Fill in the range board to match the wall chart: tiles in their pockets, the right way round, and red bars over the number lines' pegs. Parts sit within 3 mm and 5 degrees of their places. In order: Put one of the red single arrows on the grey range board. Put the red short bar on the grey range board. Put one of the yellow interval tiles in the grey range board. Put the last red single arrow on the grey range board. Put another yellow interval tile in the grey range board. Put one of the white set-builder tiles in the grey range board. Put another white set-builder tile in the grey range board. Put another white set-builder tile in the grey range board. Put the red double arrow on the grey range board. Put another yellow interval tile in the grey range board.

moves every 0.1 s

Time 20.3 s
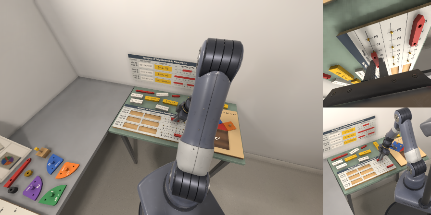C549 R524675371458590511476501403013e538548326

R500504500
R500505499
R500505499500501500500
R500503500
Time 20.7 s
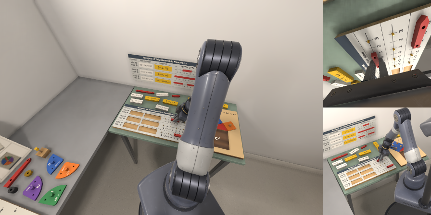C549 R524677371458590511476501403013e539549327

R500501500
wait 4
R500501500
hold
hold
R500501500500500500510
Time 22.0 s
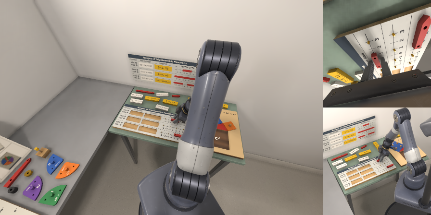C549 R524678371458590511476501403023e539549328

hold
hold
R500488500
R501476502500502500500
R507470509500511500500
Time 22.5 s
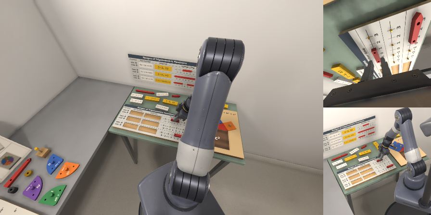C549 R524671372458590512473501404023e538547324

R513471518500522500524
R518480525500530500500
R521492527500533500500
R523499528500534499500
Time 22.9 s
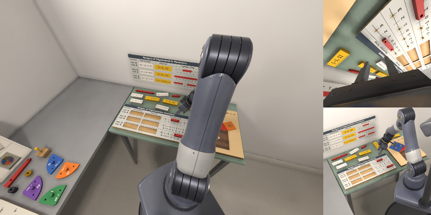C549 R532664383468590529433500426047e537543318

R523500528500535499500
R522500526501533500500
R522499525501532500500
R519499521500529500500
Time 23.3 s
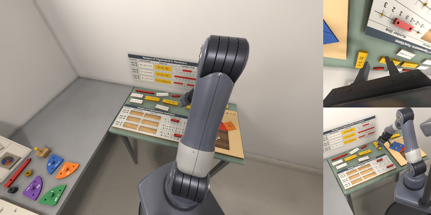C549 R542664394485590541406501465047e537544320

R516499518500525500500
R515500517500523500500
R514500515501521500500
R513501514501520500500
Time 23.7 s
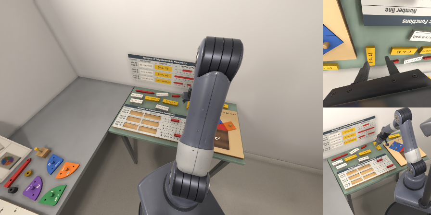C549 R548664401500590543400501498047e536546324

R513503514500519500500
R513509516500518500500
R512514516500516500500
R508518513500511500500
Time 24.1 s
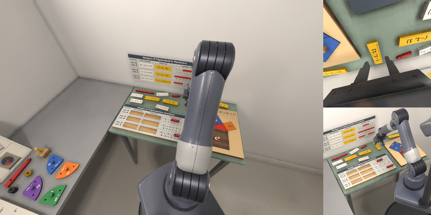C549 R554669408511590542403501523047e536550330

R505518508500505500500
R502512504
hold
hold
hold
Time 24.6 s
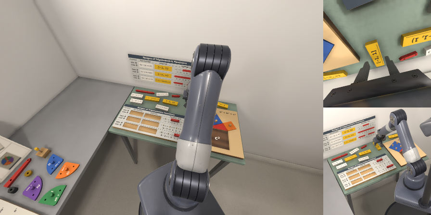C549 R555673410512590541403501525047e537554334

hold
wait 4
R502507503
R503515506
R503518508
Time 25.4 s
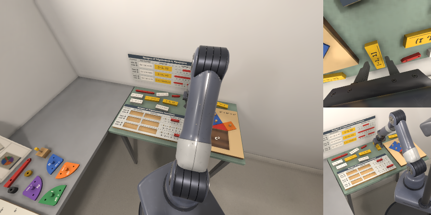C549 R555678412512590541403501525047e538557337

R503515507
R502509503
hold
hold
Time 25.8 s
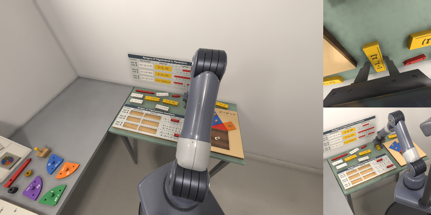C549 R556681413512590541403501525047e539560340

R500499500501500500460
R500500500501500500460
R500500499500500500460
R500499499500500500465
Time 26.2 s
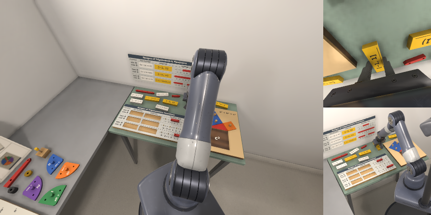C549 R556681413512590542403501525033e539560340

hold
hold
R500486500
R500472500
R499458499
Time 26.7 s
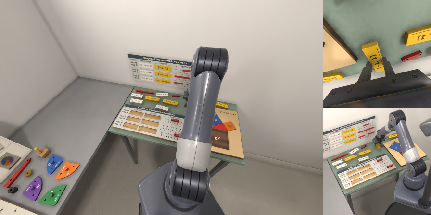C549 R556675413512590542403501525033e538557337

R497451498500499500500
R486455493500491501500
R473466487500482501500
R464481483500476501500
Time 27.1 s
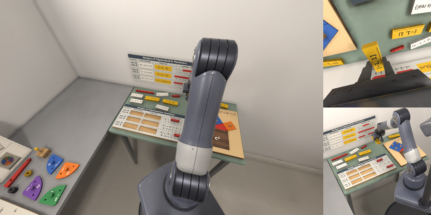C549 R550657410505590543401500512033e534546325

R459494481499473502500
R453499479499470502500
R450500476499468502500
R448500475499466502500
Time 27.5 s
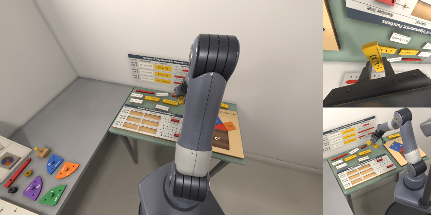C549 R533655403488590541403498475033e531542319

R447500474498465502500
R448499473498465501500
R448500472498465501500
R448500472498465502500
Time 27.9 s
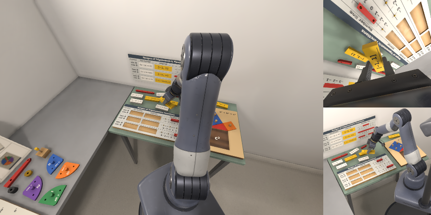C549 R507655390466591524434495425033e526541317

R451502473498466501500
R458511477498471501500
R469522482498478501500
R483530490499487500500
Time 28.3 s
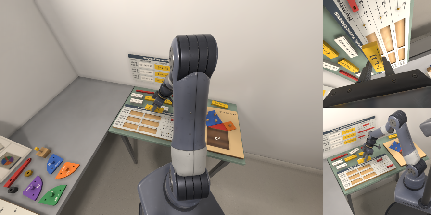C549 R489660380458591505471492405033e520544322

R494533496
R500530499
R501525499
R501514499
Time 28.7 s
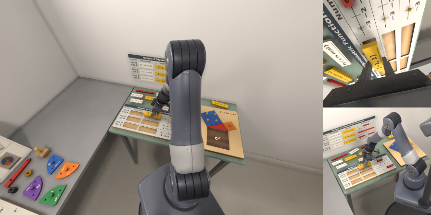C549 R487673379458591503475492404033e518550330

hold
hold
R500501500
R499503501
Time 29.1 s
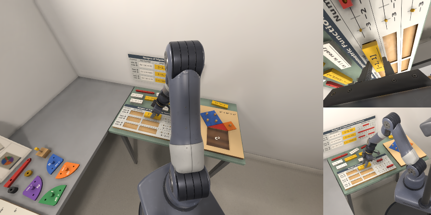C549 R487675379458591503475492404033e517551331

R499503501
R500503500
R500501500
R499500501501500501500
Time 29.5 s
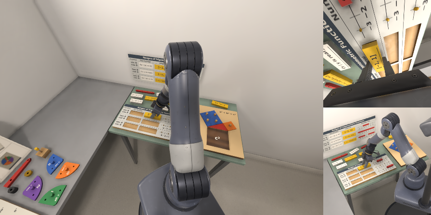C549 R487676380458591503475492404033e517552333

R499501500505499501500
R501503499509500500500
R501503499
R501503499502500500500
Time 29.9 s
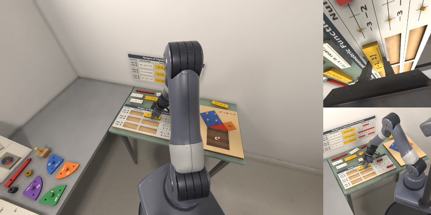C549 R487677380458590511475500403033e517551332

R501502499
R501501499
hold
hold
R501500499500500500510
